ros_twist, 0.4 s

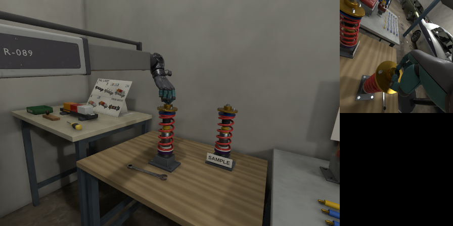R 781 -145 319, -1 0 -100, -56 -83 0, 0, tips 18 33 104, 18 63 105, 7 33 70, -8 28 65, -17 31 57. Camera 48 -447 454, 91 35 -22, 37 -93 5

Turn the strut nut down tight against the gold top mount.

twist: {linear: {x: -0.001, y: -0.007, z: 0.006}, angular: {x: 0.02, y: -0.01, z: 1.77}}
gripper: {position: 0.009}
thumb: {thumb_x: -0.001, thumb_y: -0.013, thumb_z: 0.002}
index: {index_x: -0.003, index_y: 0.016, index_z: 0.001}
middle: {middle_x: 0.000, middle_y: 0.001, middle_z: 0.019}
ring: {ring_x: 0.001, ring_y: 0.000, ring_z: 0.009}
little: {little_x: -0.002, little_y: 0.000, little_z: 0.008}
